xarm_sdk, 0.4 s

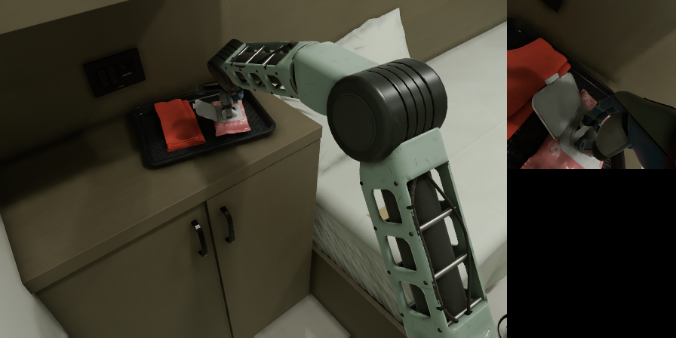R 732 -694 918, 0 -1 -100, 32 -95 2, 21, tips 12 22 104, 20 56 105, 5 56 106, -8 34 55, -18 33 50. Camera 506 140 1481, 15 -73 -67, -99 -15 -5
arm.set_servo_cartesian([731.6, -693.9, 917.7, 179.1, 0.0, 18.8])
arm.set_gripper_position(221)
arm.move_thumb(12.5, 22.4, 104.1)
arm.move_index(19.7, 55.8, 105.1)
arm.move_middle(5.4, 56.2, 105.7)
arm.move_ring(-8.3, 34.3, 55.2)
arm.move_little(-18.2, 32.6, 50.1)

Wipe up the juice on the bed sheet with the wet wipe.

arm.set_servo_cartesian([731.4, -693.9, 917.6, 179.2, 0.0, 18.7])
arm.set_gripper_position(90)
arm.move_thumb(12.6, 28.0, 104.2)
arm.move_index(19.8, 48.1, 105.2)
arm.move_middle(5.5, 46.9, 105.1)
arm.move_little(-18.0, 32.6, 50.1)
